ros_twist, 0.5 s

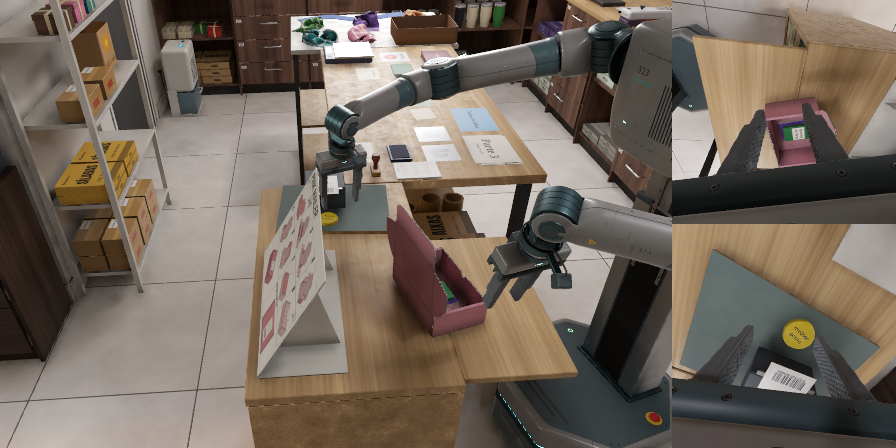R 776 -352 93, -2 -15 -99, 100 2 -2, 82. L 650 236 201, 0 -31 -95, 100 -1 0, 50. Base. Camera 1200 866 938, -26 -77 -58, -94 33 -1

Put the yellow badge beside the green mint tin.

right_twist: {linear: {x: 0.021, y: -0.004, z: -0.006}, angular: {x: 0.00, y: 0.00, z: 0.00}}
right_gripper: {position: 0.082}
left_twist: {linear: {x: -0.001, y: 0.000, z: 0.000}, angular: {x: 0.00, y: 0.00, z: 0.00}}
left_gripper: {position: 0.050}
cmd_vel: {linear: {x: 0.000, y: 0.000}, angular: {z: 0.000}}
